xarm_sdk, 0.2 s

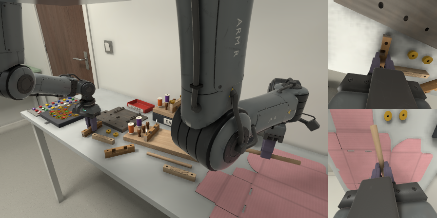R 422 -319 124, 0 0 -100, 98 19 0, 13. L 277 429 22, 0 0 -100, 20 -98 0, 17. Base. Camera -168 -340 503, 73 53 -42, 59 -81 1
right.set_servo_cartesian([422.2, -319.2, 124.3, -179.9, 0.1, 101.2])
right.set_gripper_position(113)
left.set_servo_cartesian([276.7, 428.9, 22.3, 180.0, 0.2, 11.4])
left.set_gripper_position(154)
base.move(0.0, 0.0, 0.0)

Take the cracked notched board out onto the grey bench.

right.set_servo_cartesian([422.1, -319.2, 124.3, -180.0, 0.0, 101.2])
right.set_gripper_position(0)
left.set_servo_cartesian([276.7, 428.9, 21.3, 180.0, 0.2, 11.4])
left.set_gripper_position(289)
base.move(0.0, 0.1, 0.0)
